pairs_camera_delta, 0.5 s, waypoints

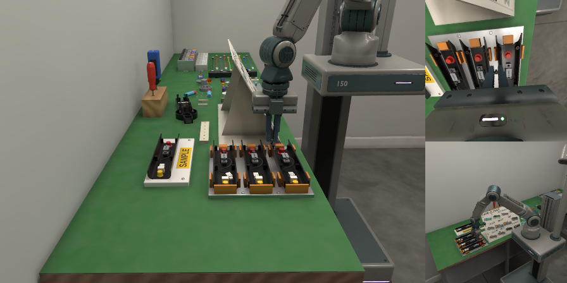R 159 -14 940, 1 91 40, 100 0 -1, 8. Base. Camera 446, -1 -91 -40

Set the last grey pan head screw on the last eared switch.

position x=+34 y=+18 z=+3 rotation rx=+0.2 ry=+0.1 rz=-0.5 grip=-8 | base forward=+0 left=+0 turn_left=+0.0
